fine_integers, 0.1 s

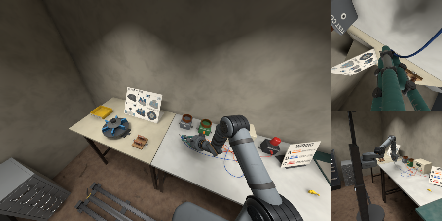R 589 268 84, 46 68 -58, -33 -48 -82, 16. Base. Camera 19 200 842, 71 29 -64, 37 -93 0
58948,26776,8352,-21099,6502,-3302,1632,0,0,0

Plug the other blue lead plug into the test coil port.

60619,27446,8452,-20605,8274,-4218,40,1,5,1
